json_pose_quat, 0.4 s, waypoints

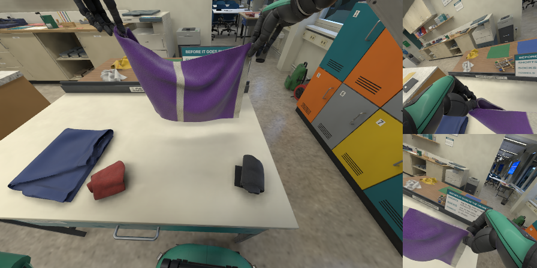R 638 -92 1107, 14 37 -92, 98 11 19, 0, tips 17 37 125, 21 51 126, 5 46 125, -13 46 122, -28 49 110. L 592 267 1170, 20 -9 -98, -71 -70 -8, 0, tips 19 -42 124, 23 -55 127, 2 -48 124, -12 -47 122, -28 -49 109. Base. Head 6 36. Camera 173 8 1230, 68 8 -73, 10 -100 -2
{"right": {"position": [0.638, -0.092, 1.107], "rotation": [0.067, -0.641, -0.741, -0.189], "gripper": 0.000, "thumb": [0.017, 0.037, 0.125], "index": [0.021, 0.051, 0.126], "middle": [0.005, 0.046, 0.125], "ring": [-0.013, 0.046, 0.122], "little": [-0.028, 0.049, 0.110]}, "left": {"position": [0.592, 0.267, 1.170], "rotation": [0.002, 0.915, -0.389, 0.108], "gripper": 0.000, "thumb": [0.019, -0.042, 0.124], "index": [0.023, -0.055, 0.127], "middle": [0.002, -0.048, 0.124], "ring": [-0.012, -0.047, 0.122], "little": [-0.028, -0.049, 0.109]}, "base": [0.000, 0.000, 0.000], "head": [0.099, 0.620]}

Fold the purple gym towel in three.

{"right": {"position": [0.654, -0.105, 1.111], "rotation": [0.012, -0.647, -0.744, -0.165], "thumb": [0.020, 0.075, 0.104], "index": [0.019, 0.028, 0.115], "middle": [0.005, 0.036, 0.119]}, "left": {"position": [0.610, 0.270, 1.129], "rotation": [0.004, 0.937, -0.327, 0.123], "thumb": [0.021, -0.079, 0.103], "index": [0.018, -0.027, 0.114], "middle": [0.005, -0.039, 0.120]}, "head": [0.097, 0.621]}
